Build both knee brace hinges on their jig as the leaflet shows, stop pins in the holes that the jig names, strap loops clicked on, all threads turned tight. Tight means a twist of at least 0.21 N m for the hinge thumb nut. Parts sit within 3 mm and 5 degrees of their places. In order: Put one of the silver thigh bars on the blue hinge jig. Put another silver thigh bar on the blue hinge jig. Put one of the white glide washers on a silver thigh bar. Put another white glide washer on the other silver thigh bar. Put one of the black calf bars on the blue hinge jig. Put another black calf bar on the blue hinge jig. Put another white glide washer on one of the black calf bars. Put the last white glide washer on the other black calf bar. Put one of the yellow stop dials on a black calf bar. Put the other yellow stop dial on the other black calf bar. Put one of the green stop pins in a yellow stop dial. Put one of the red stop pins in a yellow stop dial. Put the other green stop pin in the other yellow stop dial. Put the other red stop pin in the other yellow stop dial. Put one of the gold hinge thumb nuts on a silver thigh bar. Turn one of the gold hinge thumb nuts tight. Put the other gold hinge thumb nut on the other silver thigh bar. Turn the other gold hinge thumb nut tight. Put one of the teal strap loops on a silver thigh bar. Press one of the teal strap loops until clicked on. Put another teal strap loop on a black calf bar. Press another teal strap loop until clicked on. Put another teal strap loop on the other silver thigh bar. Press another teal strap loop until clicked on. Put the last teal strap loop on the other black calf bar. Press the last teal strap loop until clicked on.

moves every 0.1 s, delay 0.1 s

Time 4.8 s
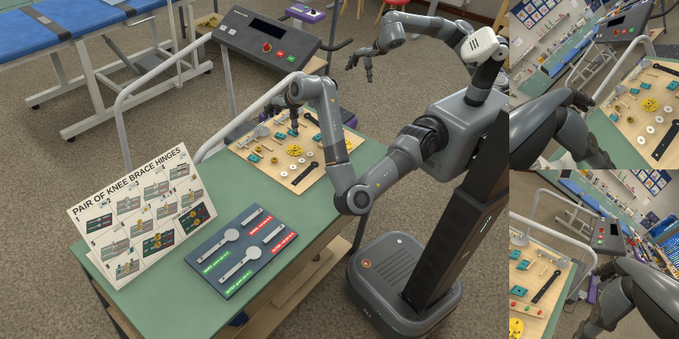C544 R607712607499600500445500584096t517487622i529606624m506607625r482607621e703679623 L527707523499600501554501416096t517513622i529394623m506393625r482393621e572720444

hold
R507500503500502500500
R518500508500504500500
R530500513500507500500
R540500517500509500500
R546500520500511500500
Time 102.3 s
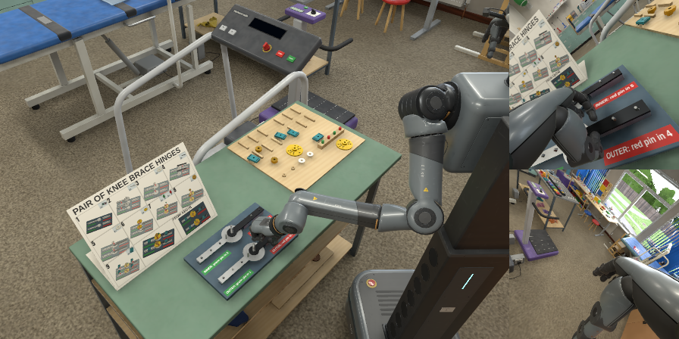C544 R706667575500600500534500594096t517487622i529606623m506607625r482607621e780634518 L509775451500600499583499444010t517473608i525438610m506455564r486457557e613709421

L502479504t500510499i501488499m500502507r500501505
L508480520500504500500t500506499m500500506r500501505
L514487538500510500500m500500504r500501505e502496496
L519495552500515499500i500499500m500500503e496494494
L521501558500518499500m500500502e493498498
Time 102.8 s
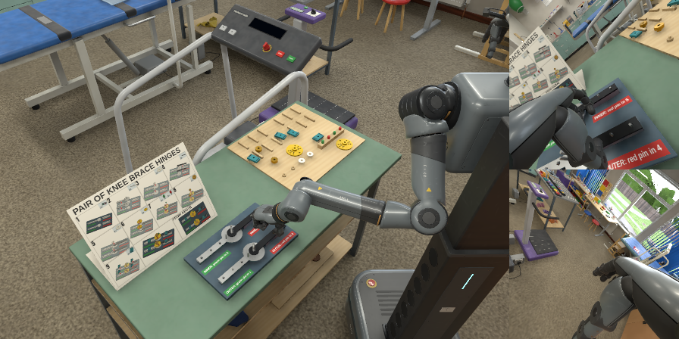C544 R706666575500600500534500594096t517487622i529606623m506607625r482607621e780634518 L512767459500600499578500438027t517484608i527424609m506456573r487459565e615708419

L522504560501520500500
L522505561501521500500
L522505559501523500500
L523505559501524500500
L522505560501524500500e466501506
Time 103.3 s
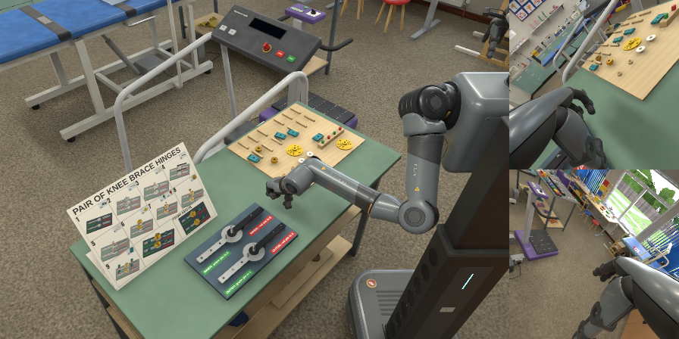C544 R706667575500600500534500594096t517487622i529606623m506607625r482607621e780633518 L525768492500600499549500413027t517484608i527424609m506456575r487460566e608709421

L522505560501524499500e460500508
L522505558500523499500
L522505559501523500500
L522505560501522500500
L522505559501520500500
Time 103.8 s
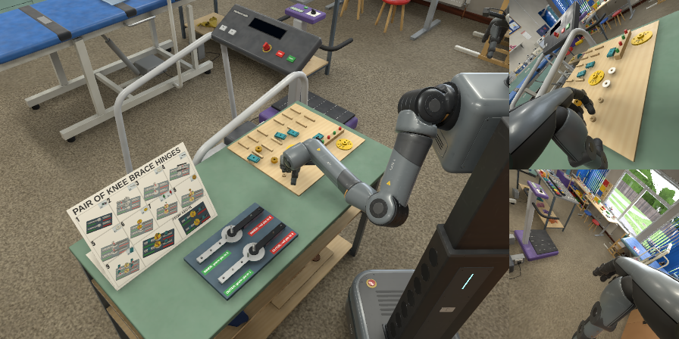C544 R706666575500600500534500594096t517487622i529606623m506607625r482607621e780634518 L538771525499600500505500400027t517484608i527424609m506456575r487460566e589712429

L520505553501516500500
L518505546501513500500
L513506534501509500500
L508507521500505500500
L504505510
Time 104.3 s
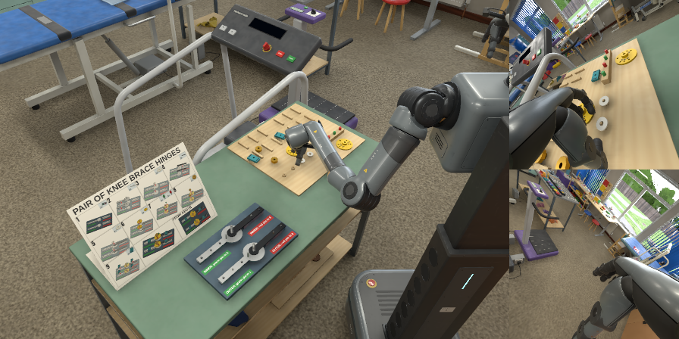C544 R706667575500600500534500594096t517487622i529606623m506607625r482607621e780634518 L548774551499600501477501403027t517484608i527424609m506456575r487460566e577716448

hold
hold
hold
hold
L500507500501500500500t501497500i500503500
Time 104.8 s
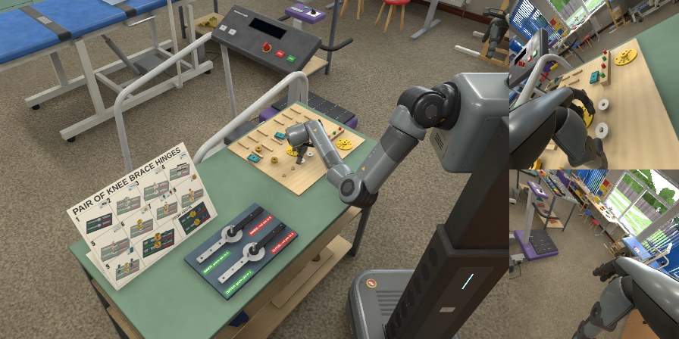C544 R706666575500600500534500594096t517487622i529606623m506607625r482607621e780634518 L549776554499600501475501403027t517484608i527424609m506456575r487460566e577717450

L500514500t500495500i499505500
L500513500501500500500
L500508500t500497500i500503500
L500504499t500499499
Lt501493498i500508497m500500497r500500498
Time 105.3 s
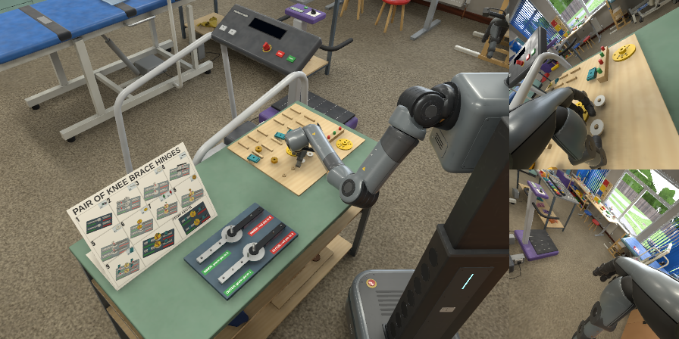C544 R706667575500600500534500594096t517487622i529606623m506607625r482607621e780634518 L549781555499600502475502403020t517479608i526429609m506456575r487460566e578718451

Lt500499500i500501500m500499500r500500501
Lt500495499i499506498m500500499r500500499
Lt500501501i500501502m500500502r500500501
Lt500498501i500503502
Lt500498501i500503502m500500501
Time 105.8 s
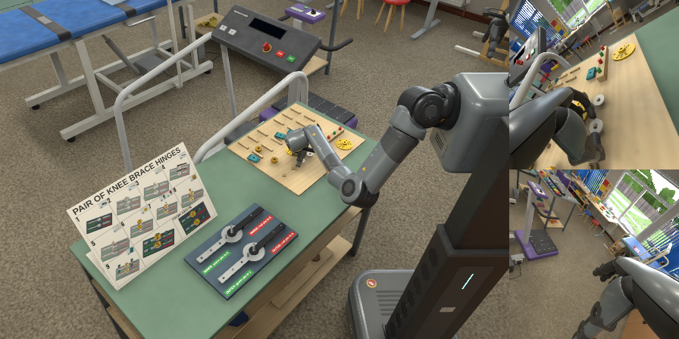C544 R706667575500600500534500594096t517487622i529606623m506607625r482607621e780634518 L549781554499600502475502403012t518474607i526435607m506456574r487460566e578718451

Lt500496500i500505500
Lt500499500i500501500
Lt500499499i500502498m500500499
L500501500t501497499i500504498m500500497r500500497
hold
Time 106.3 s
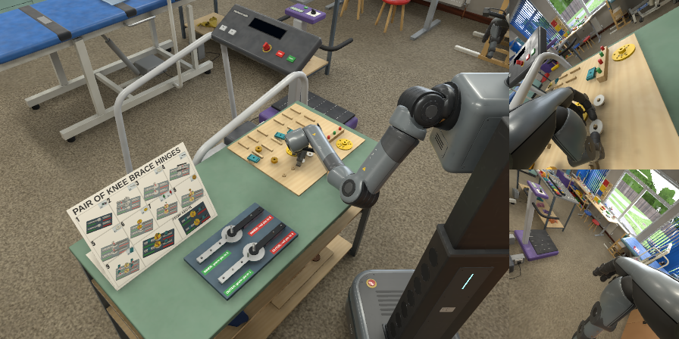C544 R706667575500600500534500594096t517487622i529606623m506607625r482607621e780634518 L549781554499600502475502403010t517473608i525437609m506456575r487460566e578718451

Lt501495498i500505498m500500497r500500497
Li500506498m500500497r500500497
Lt501494498m500500497r500500497
Lm500500497r500500497
hold
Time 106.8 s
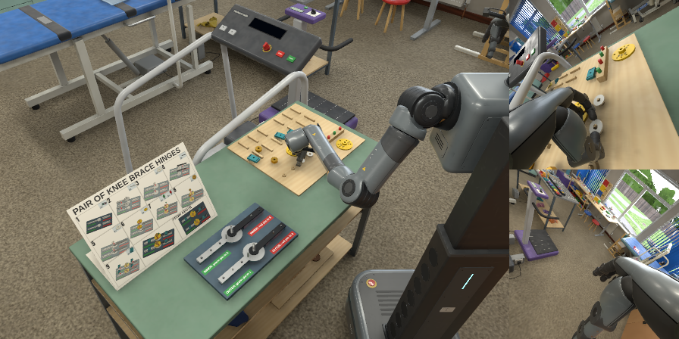C544 R706667575500600500534500594096t517487622i529606623m506607625r482607621e780634518 L549781554499600502475502403010t517473608i525437609m506456570r487460561e578718451

L500499500m500500497r500499497
L500490500e502500499
L499478499m500500497r500499498
L494467492500498500500
L487461482500497500500m500499498r500499499
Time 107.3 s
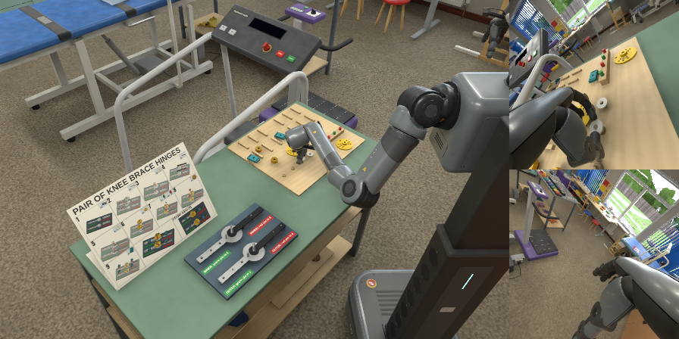C544 R706667575500600500534500594096t517487622i529606623m506607625r482607621e780633518 L549776554499600502475502403010t517473608i525437610m506456566r487459558e578717450

L477467468500494500500
L469479456500491499500
L465490450500489499500
L464496448500487500500
L464499448500486500500e514492477
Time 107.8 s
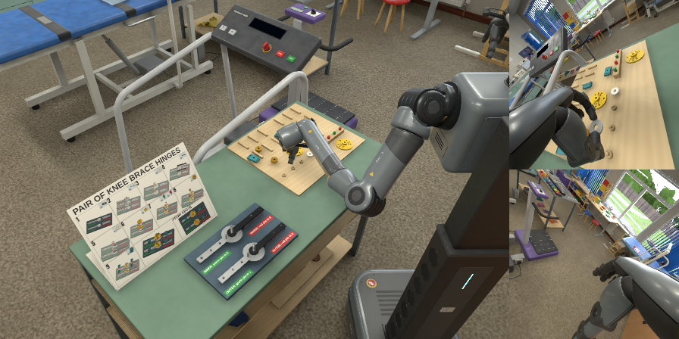C544 R706667575500600500534500594096t517487622i529606623m506607625r482607621e780634518 L535762535500600502488502401010t517473608i525437610m506455564r486458557e578710436

L464500449499486500500e513493482
L464501449499485500500
L464500448500485500500
L464500448500485500500
L463500449500485500500
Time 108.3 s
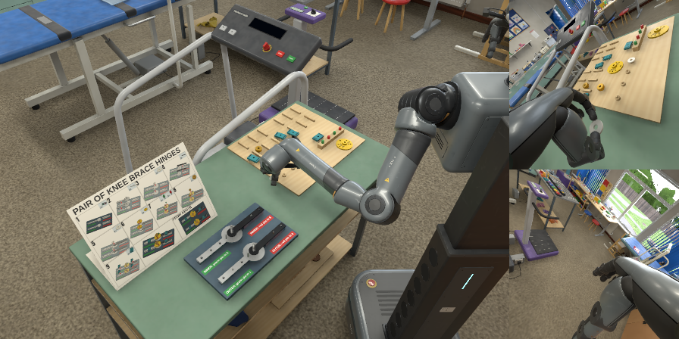C544 R706667575500600500534500594096t517487622i529606623m506607625r482607621e780633518 L515762507499600502516502401010t517473608i525437610m506455564r486458557e585706425

L464500448499485500500
L464500448499485500500
L464500449500486500500
L465500450500488500500
L468501454499490500500
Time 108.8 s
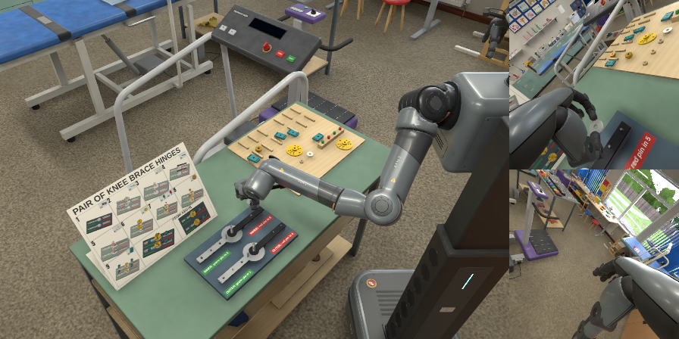C544 R706667575500600500534500594096t517487622i529606623m506607625r482607621e780633518 L494762478500600502543502410010t517473608i525437610m506455564r486458557e584702422

L472502459499492500500
L479504471499494501500
L487506482
L494504491
L498501498500499500500
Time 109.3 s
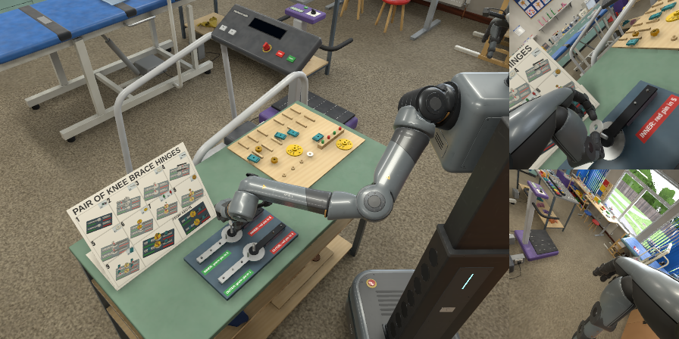C544 R706666575500600500534500594096t517487622i529606623m506607625r482607621e780633518 L481764459500600502555502416010t517473608i525437610m506455564r486458557e578699423

hold
hold
hold
L500501500
L500503500
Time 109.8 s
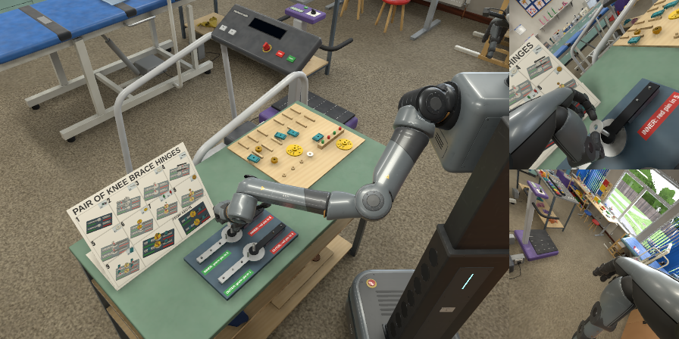C544 R706667575500600500534500594096t517487622i529606623m506607625r482607621e780633518 L480764459500600502555502417010t517473608i525437610m506455564r486458557e578699424

L500504501
L500505501
L500506500
L500506499
L500505500
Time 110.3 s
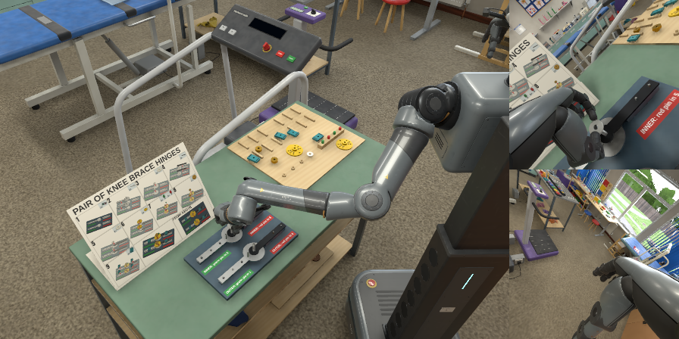C544 R706667575500600500534500594096t517487622i529606623m506607625r482607621e780633518 L480767459500600502555502417010t517473608i525437610m506455564r486458557e577700425

L500505500
L500505500
L500505500
L500506500
L500506500
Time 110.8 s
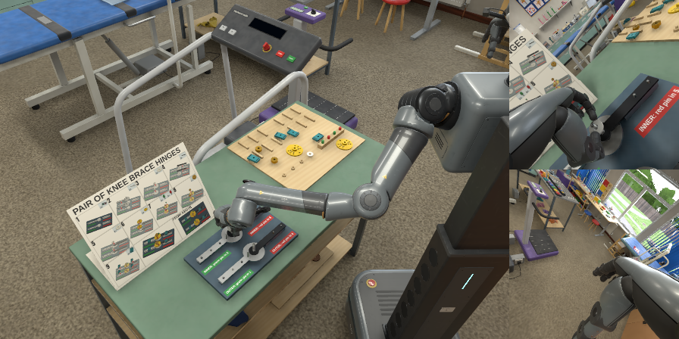C544 R706667575500600500534500594096t517487622i529606623m506607625r482607621e780633518 L480770459500600502555502417010t517473608i525437610m506455564r486458557e577701426

L500505500
L500505500
L501506500
L501506500
L500506500
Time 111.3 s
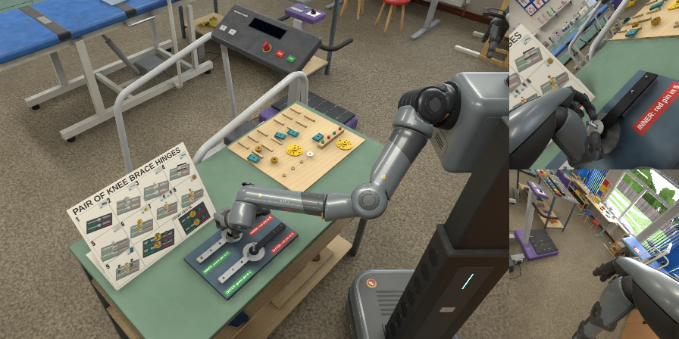C544 R706667575500600500534500594096t517487622i529606623m506607625r482607621e780633518 L480773459500600502555502417010t517473608i525437610m506455564r486458557e576702427

L500504500
L500502500
hold
hold
L500499500t501495498
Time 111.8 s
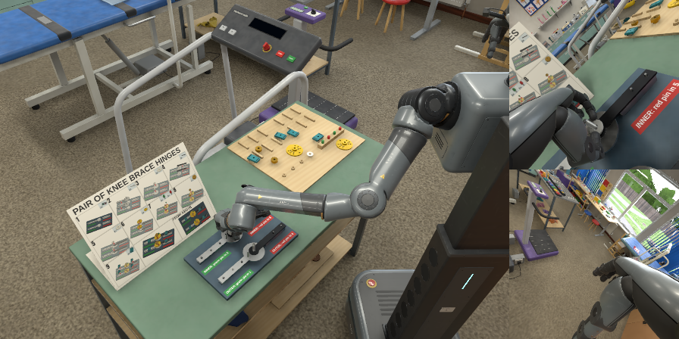C544 R706667575500600500534500594096t517487622i529606623m506607625r482607621e780633518 L480774459500600502555502417010t517473608i525437610m506455564r486458557e576702428

Lt501498499i500502499
L500499499t500501500i500499500
L500498500
L500498500t500502500i500498500
L500497500t500506500i501493500m500501504r500501504
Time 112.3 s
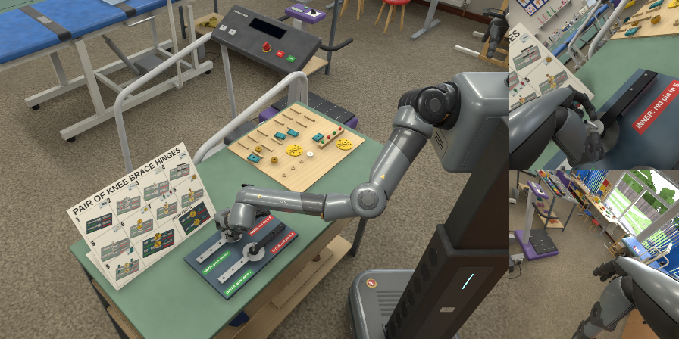C544 R706666575500600500534500594096t517487622i529606623m506607625r482607621e780633518 L480774459500600502555502417011t517474608i525436610m506455564r486458557e576702428

L500489500t500511500i501488499m500501507r500501505
L502481503t500508500m500501507r500501505
L512481515500501500500m500500506r500501505
L522485529500503500500m500500504r500501505
L530493541500505500500m500500503
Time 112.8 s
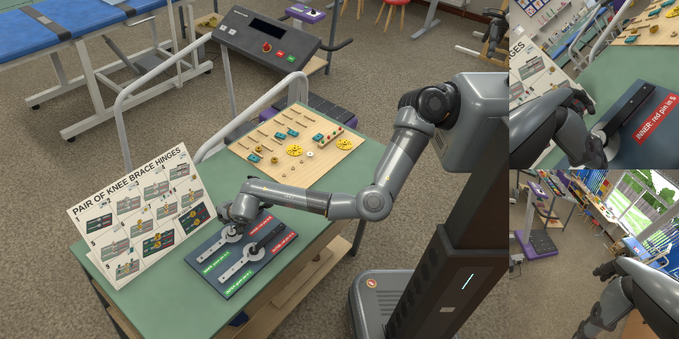C544 R706666575500600500534500594096t517487622i529606623m506607625r482607621e780633519 L482767462499600501555501416026t517483608i527424609m506456572r487459563e579701424

L534499547500505500500
L535503549500506500500
L535505549501507500500
L536505549501507500500
L536505549500507500500
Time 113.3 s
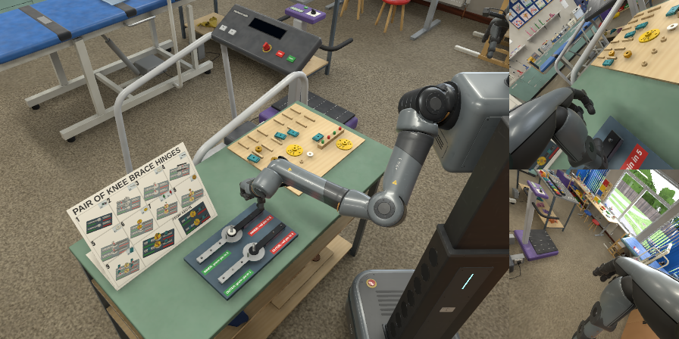C544 R706667575500600500534500594096t517487622i529606623m506607625r482607621e780633518 L503767489499600501544502410027t517483608i527424609m506456575r487460566e588705423

L536505549500508500500
L536505549500508499500e506514514
L535504549500508499500e505515516
L535504549501508500500
L536505548500508500500
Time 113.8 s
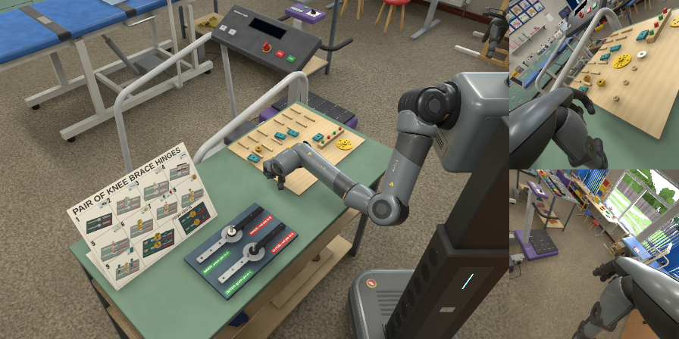C544 R706667575500600500534500594096t517487622i529606623m506607625r482607621e780633518 L523769516499600501531501405027t517483608i527424609m506456575r487460566e592713429

L536505548500507500500
L535504548500507500500
L536504549500507500500
L536505549500507500500
L535505547501506500500
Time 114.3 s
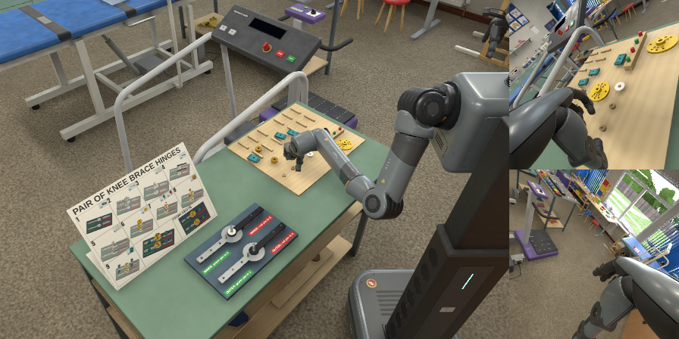C544 R706666575500600500534500594096t517487622i529606623m506607625r482607621e780633518 L543772543499600501518501402027t517483608i527424609m506456575r487460566e593720441

L531505543501505500500
L527505537500504500500e506511527
L520507527500503500500
L513507517
L506505507
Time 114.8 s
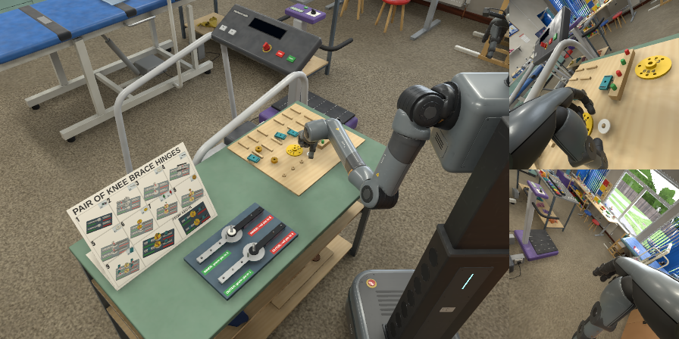C544 R706667575500600500534500594096t517487622i529606623m506607625r482607621e780634518 L557774562499600501510501400027t517483608i527424609m506456575r487460566e595726456

hold
hold
hold
L499507500t500497500i500503500
L499513500t500495500i500505500
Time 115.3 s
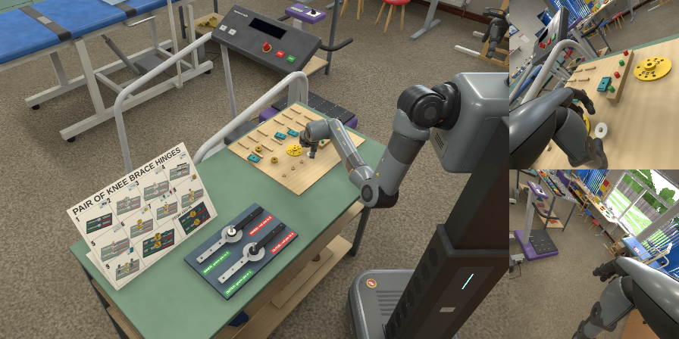C544 R706666575500600500534500594096t517487622i529606623m506607625r482607621e780634518 L559776564499600502510502400027t517483608i527424609m506456575r487460566e596727457

L500513500t500495500
L500509500t500499500i500500501
Lt500499499i500502499m500500499r500500499
Lt500501500i500502500m500500501r500500501
Lm500500501r500500501
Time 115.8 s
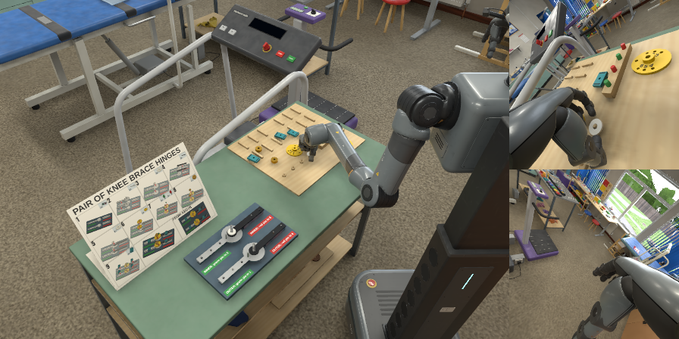C544 R706667575500600500534500594096t517487622i529606623m506607625r482607621e780634518 L559781564499600502510502400020t517479607i526429609m506456574r487460566e596727458

Lt500498500i500503500m500500499r500500499
Lt500495500i500503500m500499500r500500499
Li500505500r500500501
Lt500496500i500505500m500500501r500500501
Li500505500
Lt500498500i500505500
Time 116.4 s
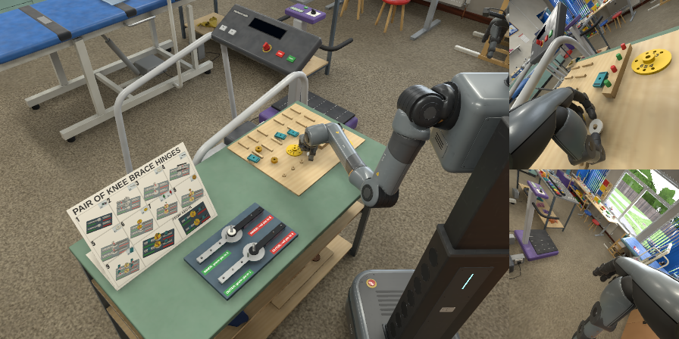C544 R706667575500600500534500594096t517487622i529606623m506607625r482607621e780634518 L559781564499600502510502400012t517474608i526436609m506456575r487460567e596727458

Lt500501499i500501499m500500499
Lt501498499i500503498m500500498r500500498
Lt501496498i500504497m500500497r500500497
Lm500500497r500500497
Lt500495498i499506498m500500497r500500497
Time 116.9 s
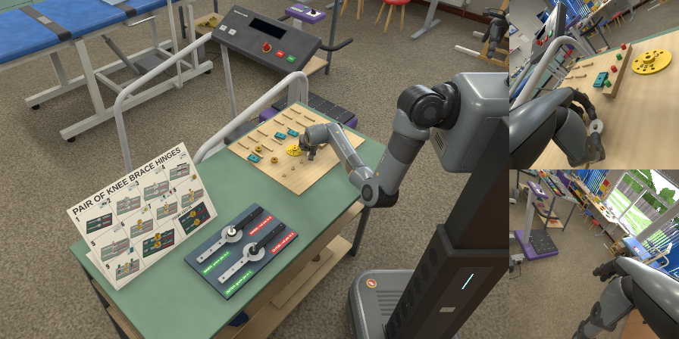C544 R706667575500600500534500594096t517487622i529606623m506607625r482607621e780634518 L559781564499600502510502400011t518474608i526436609m506456573r487460565e596727458

Lm500500497r500500497
Lm500500497r500500497
hold
Lm500500497r500500497
hold
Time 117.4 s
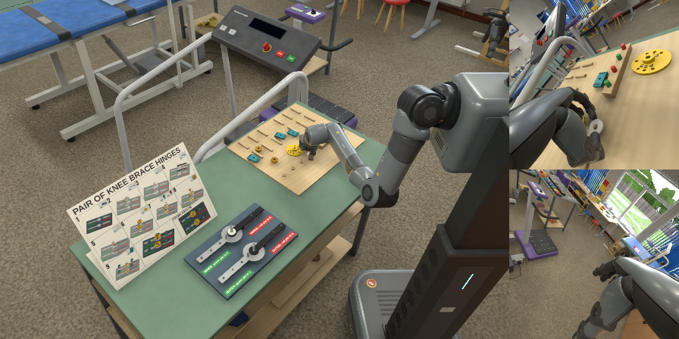C544 R706667575500600500534500594096t517487622i529606623m506607625r482607621e780634518 L559781564499600502510502400011t517473608i526436609m506456569r487460560e596727458

L500499500m500500497r500499497
L500489499
L499477498m500500497r500499499
L495466490
L489461478500499500500m500499498r500499499
